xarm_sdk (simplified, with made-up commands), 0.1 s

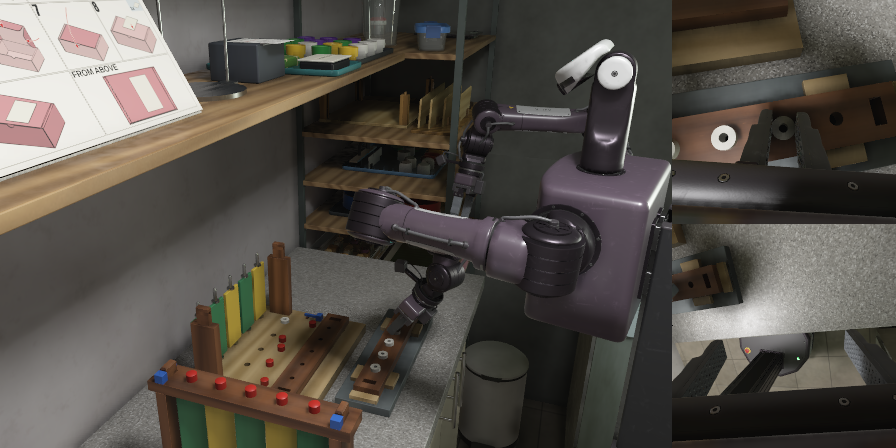R 439 -345 232, 5 29 -95, 11 -95 -29, 110. L 451 -21 59, 57 -3 -82, -4 -100 0, 21. Base. Camera -130 1121 828, 51 -78 -37, -84 -55 0
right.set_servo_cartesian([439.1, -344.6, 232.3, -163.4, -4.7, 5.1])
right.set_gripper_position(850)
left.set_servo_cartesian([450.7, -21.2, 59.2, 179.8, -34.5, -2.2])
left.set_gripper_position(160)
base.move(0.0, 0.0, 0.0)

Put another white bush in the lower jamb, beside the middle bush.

right.set_servo_cartesian([439.9, -344.8, 232.2, -163.4, -4.7, 5.2])
left.set_servo_cartesian([450.6, -20.3, 48.0, 179.9, -33.8, -2.2])
left.set_gripper_position(0)
